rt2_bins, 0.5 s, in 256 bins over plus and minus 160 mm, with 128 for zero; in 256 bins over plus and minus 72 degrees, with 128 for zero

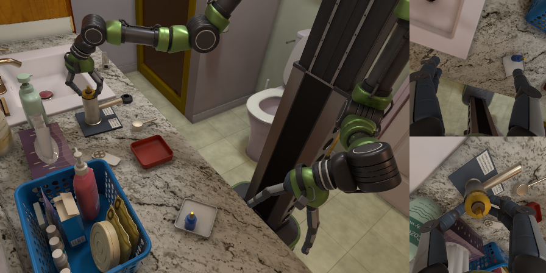R 619 -466 146, -9 6 -99, -85 52 10, 37, tips 0 -29 144, 12 27 146, -12 25 146. L 479 299 215, 34 0 -94, 24 -97 9, 126, tips 0 75 145, 12 -74 147, -12 -74 147. Base. Camera 885 431 776, -52 -53 -67, -78 61 13

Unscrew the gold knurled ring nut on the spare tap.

0 127 128 128 128 129 93 156 128 109 133 128 145 132 128 145 132 128 128 128 128 128 128 0 128 128 128 128 128 128 128 128 128 128 128 128
